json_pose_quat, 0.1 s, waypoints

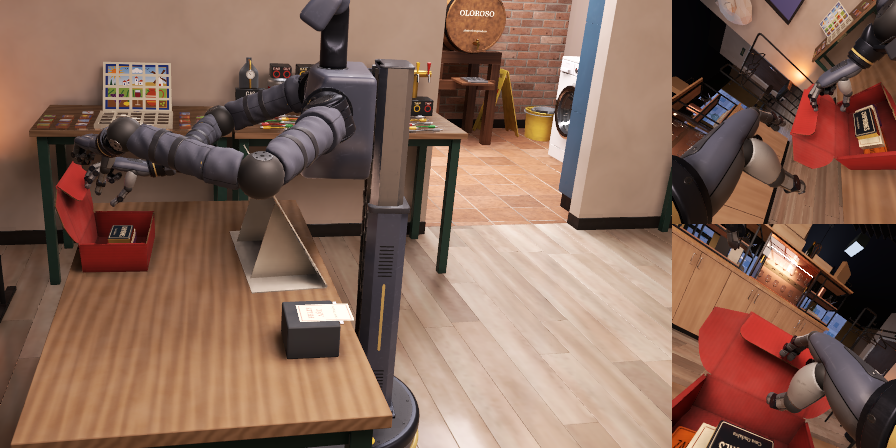R 642 54 175, 62 19 -76, 77 6 64, 63, tips 15 9 124, 24 86 126, 6 88 126, -10 40 66, -21 39 59. L 614 253 285, 38 -26 -89, -45 79 -43, 91, tips 15 6 124, 24 -100 126, 7 -100 126, -10 -40 66, -22 -39 60. Base. Camera 197 1906 790, -9 -93 -35, -100 7 5
{"right": {"position": [0.642, 0.054, 0.175], "rotation": [0.180, 0.621, 0.704, 0.295], "gripper": 0.063, "thumb": [0.015, 0.009, 0.124], "index": [0.024, 0.086, 0.126], "middle": [0.006, 0.088, 0.126], "ring": [-0.010, 0.040, 0.066], "little": [-0.021, 0.039, 0.059]}, "left": {"position": [0.614, 0.253, 0.285], "rotation": [0.150, -0.270, 0.933, -0.184], "gripper": 0.091, "thumb": [0.015, 0.006, 0.124], "index": [0.024, -0.100, 0.126], "middle": [0.007, -0.100, 0.126], "ring": [-0.010, -0.040, 0.066], "little": [-0.022, -0.039, 0.060]}, "base": [0.000, 0.000, 0.000]}

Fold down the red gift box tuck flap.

{"right": {"position": [0.606, 0.052, 0.213], "rotation": [0.144, 0.636, 0.715, 0.254], "gripper": 0.096, "thumb": [0.015, -0.012, 0.123], "index": [0.024, 0.106, 0.125], "middle": [0.006, 0.120, 0.122]}, "left": {"position": [0.615, 0.253, 0.285], "rotation": [0.150, -0.270, 0.934, -0.180], "gripper": 0.096, "thumb": [0.015, 0.012, 0.123], "index": [0.024, -0.105, 0.125], "middle": [0.007, -0.105, 0.126], "ring": [-0.010, -0.040, 0.065], "little": [-0.021, -0.039, 0.060]}}
